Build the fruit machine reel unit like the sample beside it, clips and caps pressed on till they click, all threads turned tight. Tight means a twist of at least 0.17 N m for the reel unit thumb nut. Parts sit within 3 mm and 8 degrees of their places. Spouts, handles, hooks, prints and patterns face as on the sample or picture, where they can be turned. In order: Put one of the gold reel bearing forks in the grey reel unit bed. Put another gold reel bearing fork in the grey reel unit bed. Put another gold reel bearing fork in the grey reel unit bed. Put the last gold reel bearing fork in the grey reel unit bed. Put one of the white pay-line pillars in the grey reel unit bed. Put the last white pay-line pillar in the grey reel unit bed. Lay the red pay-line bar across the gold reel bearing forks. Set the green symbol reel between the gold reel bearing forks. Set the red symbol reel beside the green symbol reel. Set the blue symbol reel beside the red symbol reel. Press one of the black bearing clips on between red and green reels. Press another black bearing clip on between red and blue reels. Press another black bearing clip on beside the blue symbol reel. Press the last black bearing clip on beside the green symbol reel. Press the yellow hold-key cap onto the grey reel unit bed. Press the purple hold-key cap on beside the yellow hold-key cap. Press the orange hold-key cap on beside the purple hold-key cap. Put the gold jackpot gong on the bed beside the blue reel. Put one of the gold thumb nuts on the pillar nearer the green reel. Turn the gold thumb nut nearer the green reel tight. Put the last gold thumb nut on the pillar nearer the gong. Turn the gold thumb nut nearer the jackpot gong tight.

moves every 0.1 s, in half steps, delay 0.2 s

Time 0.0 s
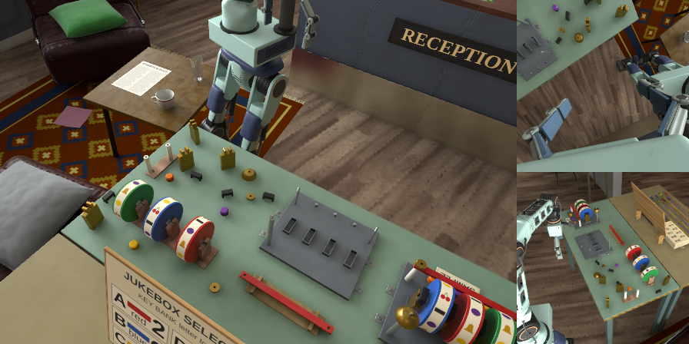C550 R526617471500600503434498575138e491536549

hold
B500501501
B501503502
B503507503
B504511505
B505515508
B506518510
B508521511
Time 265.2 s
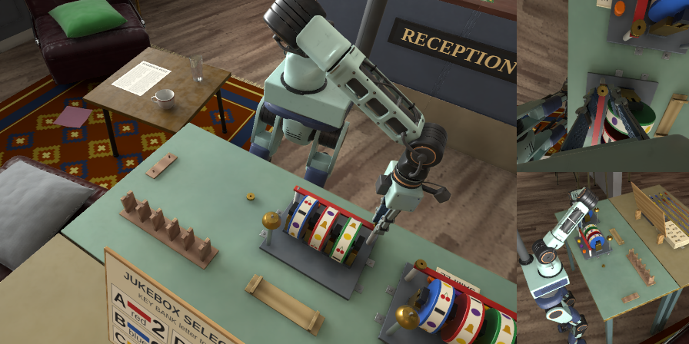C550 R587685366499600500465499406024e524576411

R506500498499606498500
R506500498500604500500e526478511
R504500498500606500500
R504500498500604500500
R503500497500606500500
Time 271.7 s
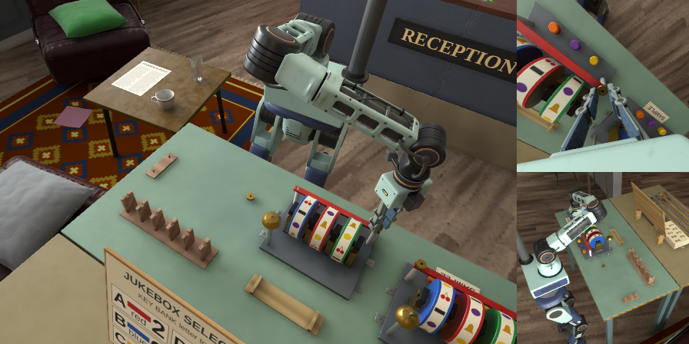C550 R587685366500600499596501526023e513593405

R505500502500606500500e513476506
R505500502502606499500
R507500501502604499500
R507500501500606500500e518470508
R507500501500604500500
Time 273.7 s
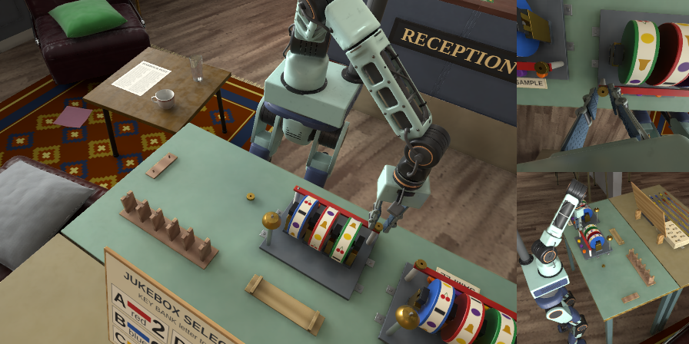C550 R588685366500600500410500544024e537564416

R502500499500608500500
R502500499498604501500e531486513
R499500498498598501500
R499500498500564500500
R500500500500524500500
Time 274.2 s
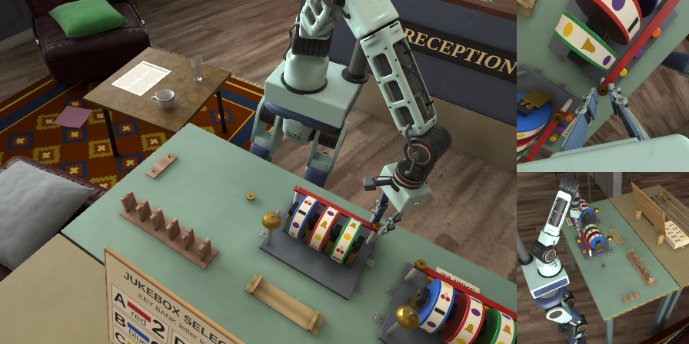C550 R588685366500600499483501599024e546560420

hold
R500500500500502500500
R500500500500506500500
R500500500500524500500
R500500500500538500500
R500500500500530500500
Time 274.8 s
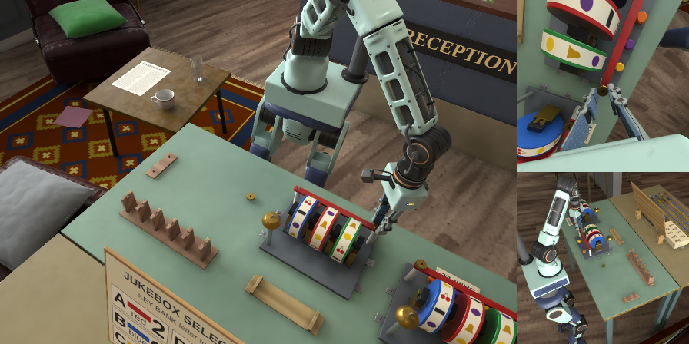C550 R588685366500600500496500600023e547560421

hold
hold
R498500501501504502514
hold
R500500500500502500500
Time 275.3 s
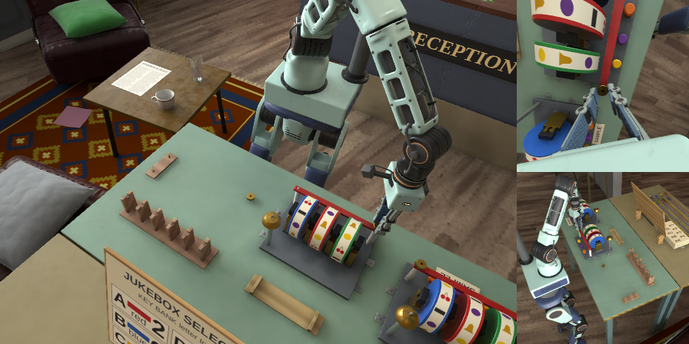C550 R588685366500600499512500599023e549559421

hold
R500498500
R500488500
R498472501
R493448503500496500500
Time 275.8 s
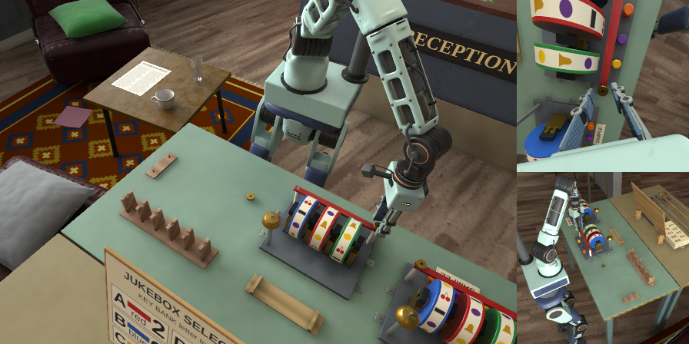C550 R588684366500600500513500599038e549559422

R481430508500490500504
R457438517500480500500
R436456528500470500500e454466547
R423476533502464499500
R422490536502462499500
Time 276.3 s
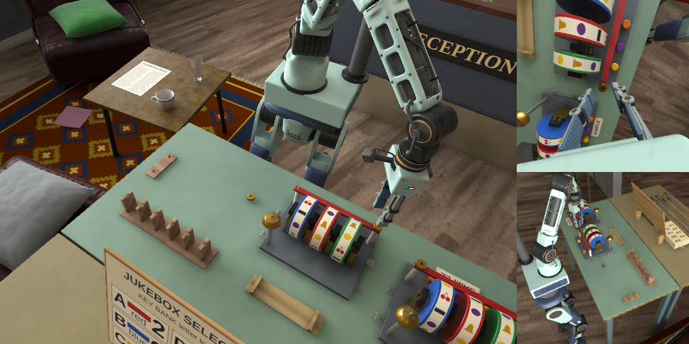C550 R582670369500600499503501600042e542550432

R427500534502464499500
R426502535500462500500
R424502535500462500500
R426500535501464502500
R425500533503464501500
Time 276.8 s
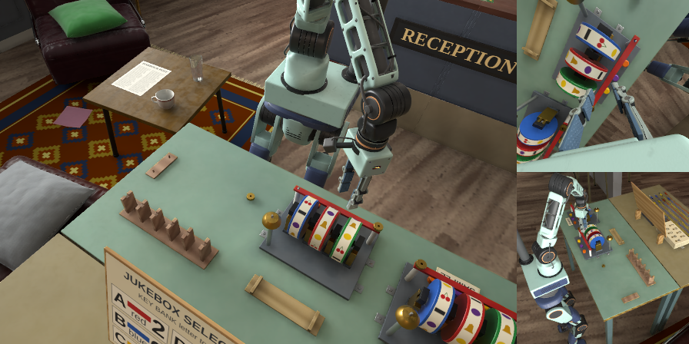C550 R561669378501600499468501595042e532545444

R423502533502464499500
R421502534500462500500e472490537
R424500535500462500500e474492537
R426500535501464502500
R426502535501464502500
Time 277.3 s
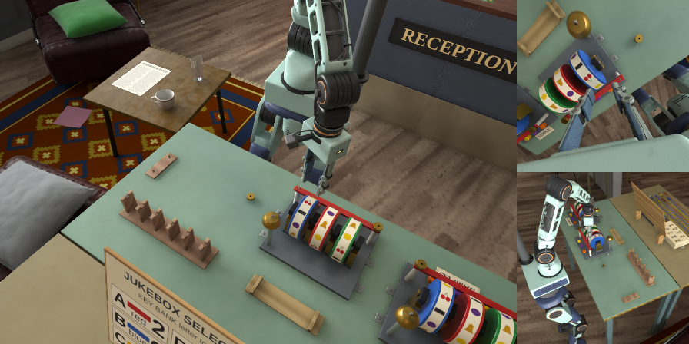C550 R540669388501600500438501578042e525542454

R425502533500462500500
R423504533500462500500
R424510535500462500500
R426522535501462502500
R433546532501466502500
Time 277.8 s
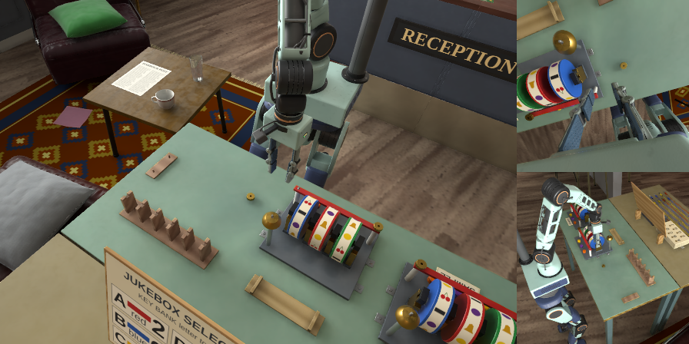C550 R520670397501600499415501553042e521541462

R443570525501472502500e435530483
R466588516501484502500
R484596509500492500500
R499584503
R501564502
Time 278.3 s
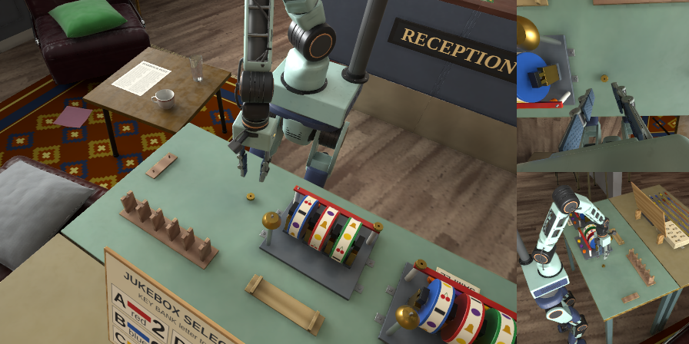C550 R505687404501600500405501531042e505549456

R500542500
R502524499
R502510499
hold
hold
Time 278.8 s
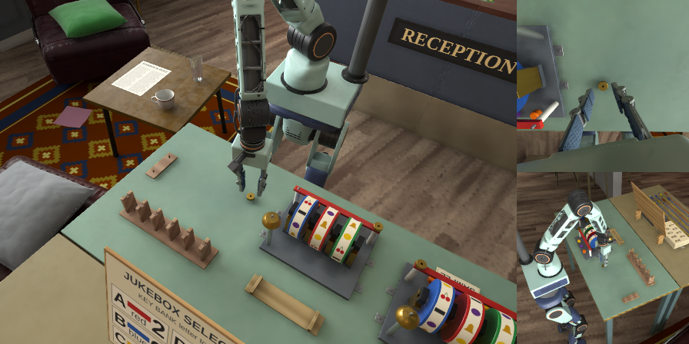C550 R505700404501600500405501530042e502554447

hold
hold
R500504500500504500500
R498512501501510502500
R497524499501514502500
R497532499500516500500
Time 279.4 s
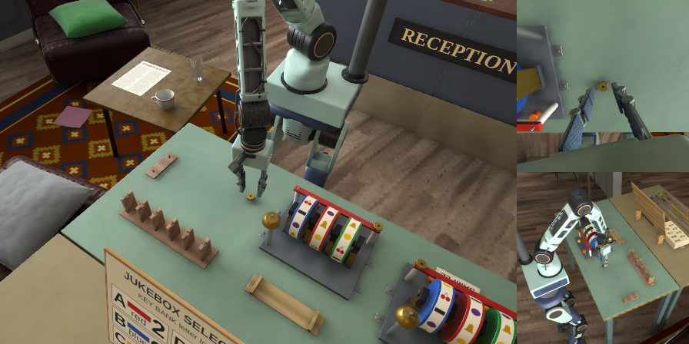C550 R505701404500600500406500533042e503555446

R498530501500510500500
R500522500
R502512499
hold
hold
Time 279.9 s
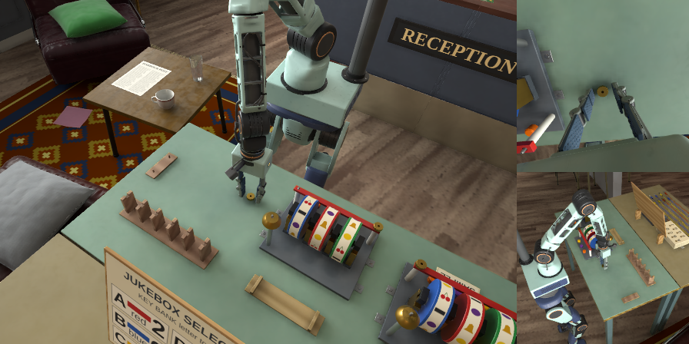C550 R505708404500600500408500540042e502558440

R500498500500500500460
R500500500500500500460
R500500500500500500460
hold
hold
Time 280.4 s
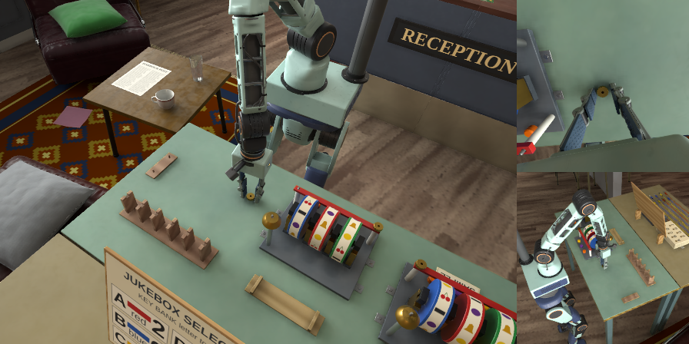C550 R505708404500600500408500540024e502558440

hold
hold
hold
R500488500
R500476500
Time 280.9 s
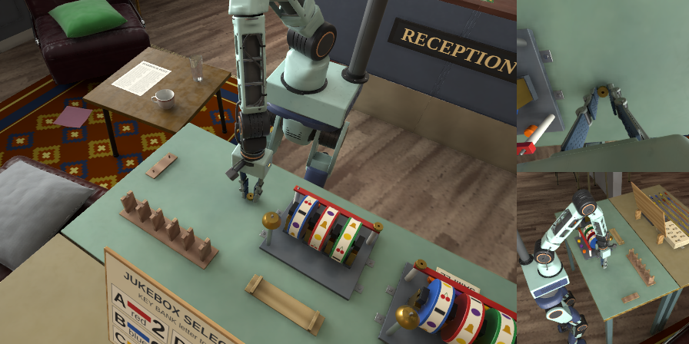C550 R505708404500600500408500540023e502558440

R504458498500494500500
R510450498500488500500
R520452496500476500500
R528464495500466500500e504484526
R532472494502464499500
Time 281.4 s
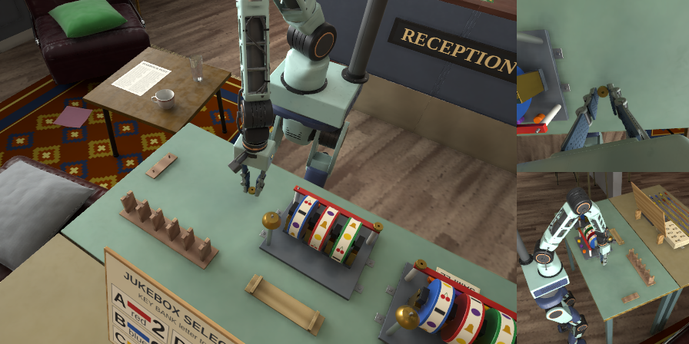C550 R507697403499600500405499530023e505552448

R532476494502462499500
R532476494500462500500
R532478494499462498500
R532480494499462498500
R532480494500462500500
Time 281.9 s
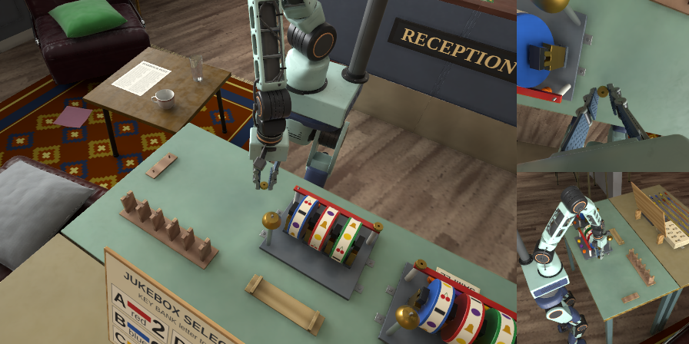C550 R516690402499600500400499496023e507549452

R532480494500462500500
R532480494500460500500
R530480494500462500500
R532480494500462500500
R534480493501462497500
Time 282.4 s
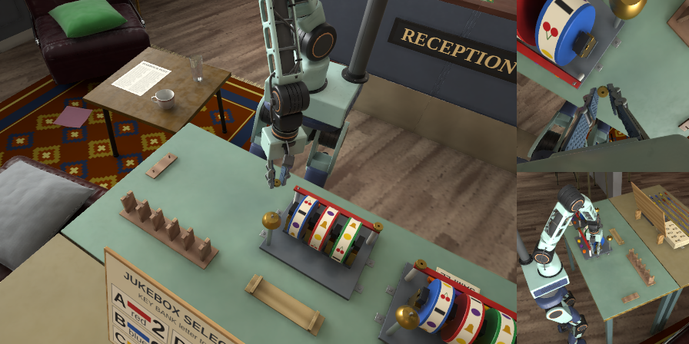C550 R524685400498600500408498460023e509548454

R532480494501462497500
R532480494500462500500e495502504
R532484494498462501500
R532486494500462500500
R530492494500464500500
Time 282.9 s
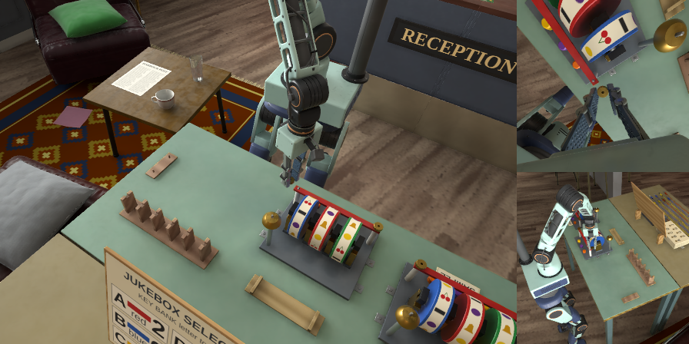C550 R533679398498600500429499430023e509547455

R524504495500470500500
R518516497499478498500
R510520498
R504518500
R500512500500500500500
